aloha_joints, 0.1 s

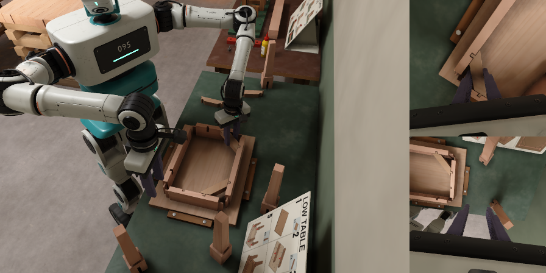R joints 118 28 -115 70 -63 89 5, 555 -213 1092, 0 0 -100, 50 -86 0, 44. L joints 90 43 -111 101 -94 70 45, 448 210 850, 0 0 -100, -25 -97 0, 27. Torso joints 398. Base. Camera 989 -424 1765, -50 46 -73, 69 72 -3
[1.567, 0.754, -1.934, 1.771, -1.648, 1.216, 0.777, 0.21, 2.061, 0.495, -2.012, 1.214, -1.103, 1.556, 0.089, 0.34, 0.398, 0.000, 0.000, 0.000]

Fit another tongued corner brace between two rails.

[1.564, 0.752, -1.936, 1.769, -1.651, 1.213, 0.779, 0.29, 2.060, 0.493, -2.012, 1.210, -1.102, 1.557, 0.087, 0.34, 0.398, 0.000, 0.000, 0.000]
